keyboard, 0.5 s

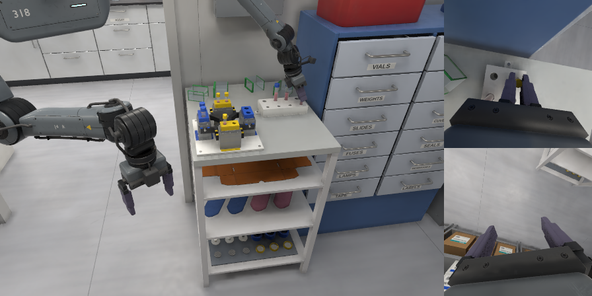R -182 547 539, 0 100 0, 79 0 62, 94. L 342 604 1196, 41 91 6, 15 0 -99, 15. Base. Camera 679, -1 59 81, 100 1 0

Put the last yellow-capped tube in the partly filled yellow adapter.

L> a10 r78 s8 e3 x15
